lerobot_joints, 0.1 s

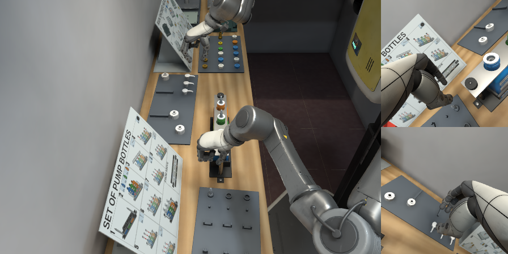R joints 82 77 -113 124 26 -46 99, 601 -302 1082, 0 1 -100, 100 0 0, 33, tips 15 26 134, 26 75 135, 7 75 135, -11 44 71. L joints 34 49 -65 126 16 -73 67, 539 140 995, 1 0 -100, -97 26 -1, 14, tips 15 -29 134, 17 -72 136, 7 -47 80, -11 -44 71. Torso joints 901. Base. Camera 550 769 1760, 6 -71 -70, -100 -4 -4
{"right_j1.pos": 81.6, "right_j2.pos": 77.1, "right_j3.pos": -113.2, "right_j4.pos": 124.3, "right_j5.pos": 26.2, "right_j6.pos": -46.4, "right_j7.pos": 99.3, "right_grip.pos": 32, "right_thumb_x.pos": 14.5, "right_thumb_y.pos": 26.0, "right_thumb_z.pos": 133.8, "right_index_x.pos": 25.5, "right_index_y.pos": 74.8, "right_index_z.pos": 135.0, "right_middle_x.pos": 7.3, "right_middle_y.pos": 75.3, "right_middle_z.pos": 135.3, "right_ring_x.pos": -10.8, "right_ring_y.pos": 43.8, "right_ring_z.pos": 70.9, "left_j1.pos": 34.2, "left_j2.pos": 49.2, "left_j3.pos": -65.0, "left_j4.pos": 126.1, "left_j5.pos": 15.9, "left_j6.pos": -73.2, "left_j7.pos": 67.5, "left_grip.pos": 13, "left_thumb_x.pos": 15.1, "left_thumb_y.pos": -29.3, "left_thumb_z.pos": 134.2, "left_index_x.pos": 16.5, "left_index_y.pos": -71.8, "left_index_z.pos": 135.8, "left_middle_x.pos": 7.1, "left_middle_y.pos": -46.7, "left_middle_z.pos": 79.9, "left_ring_x.pos": -10.6, "left_ring_y.pos": -43.9, "left_ring_z.pos": 70.9, "t1.pos": 901.3, "forward.pos": 0.0, "left.pos": 0.0, "turn_left.pos": 0.0}

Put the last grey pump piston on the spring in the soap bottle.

{"right_j1.pos": 81.6, "right_j2.pos": 77.1, "right_j3.pos": -113.2, "right_j4.pos": 124.3, "right_j5.pos": 26.3, "right_j6.pos": -46.5, "right_j7.pos": 99.3, "right_grip.pos": 32, "right_thumb_x.pos": 14.6, "right_thumb_y.pos": 25.4, "right_thumb_z.pos": 133.8, "right_index_x.pos": 25.5, "right_index_y.pos": 74.8, "right_index_z.pos": 135.0, "right_middle_x.pos": 7.3, "right_middle_y.pos": 75.3, "right_middle_z.pos": 135.4, "right_ring_x.pos": -10.8, "right_ring_y.pos": 43.3, "right_ring_z.pos": 70.1, "left_j1.pos": 30.2, "left_j2.pos": 50.4, "left_j3.pos": -65.0, "left_j4.pos": 121.0, "left_j5.pos": 13.2, "left_j6.pos": -65.7, "left_j7.pos": 65.8, "left_grip.pos": 13, "left_thumb_x.pos": 15.2, "left_thumb_y.pos": -29.5, "left_thumb_z.pos": 134.2, "left_index_x.pos": 16.4, "left_index_y.pos": -71.9, "left_index_z.pos": 135.8, "left_middle_x.pos": 7.0, "left_middle_y.pos": -46.7, "left_middle_z.pos": 79.9, "left_ring_x.pos": -10.6, "left_ring_y.pos": -44.0, "left_ring_z.pos": 70.3, "t1.pos": 901.3, "forward.pos": 0.0, "left.pos": 0.1, "turn_left.pos": 0.0}
